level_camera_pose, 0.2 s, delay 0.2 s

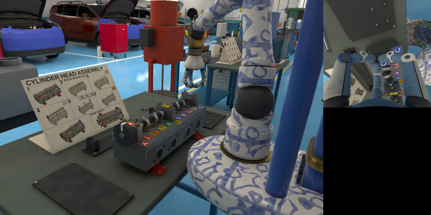R 149 312 1052, 1 100 0, 13 0 -99, 8, tips 0 -13 131, 10 6 131, -10 6 131. Base. Camera 507, 1 37 93, 100 -2 0
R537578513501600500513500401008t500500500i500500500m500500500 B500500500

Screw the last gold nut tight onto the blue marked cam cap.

R529576508500600500528500404000t500504498i494497496m505496496
